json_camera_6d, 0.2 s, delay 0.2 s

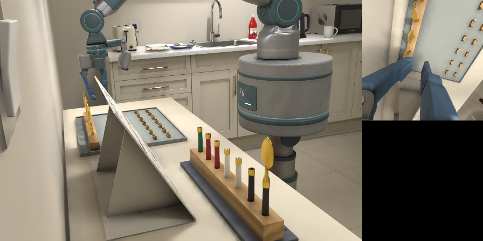R -266 -82 1226, 7 95 30, 95 -16 27, 22. Base. Camera 444, -4 -95 -30
{"arm": {"position": [-0.266, -0.082, 1.226], "rotation": [-0.309, -0.261, 0.915, 0.948, -0.159, 0.275], "gripper": 0.022}, "base": [0.000, 0.000, 0.000]}

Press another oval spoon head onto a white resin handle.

{"arm": {"position": [-0.315, -0.075, 1.264], "rotation": [-0.299, -0.272, 0.915, 0.954, -0.125, 0.274], "gripper": 0.022}, "base": [0.000, 0.000, 0.000]}
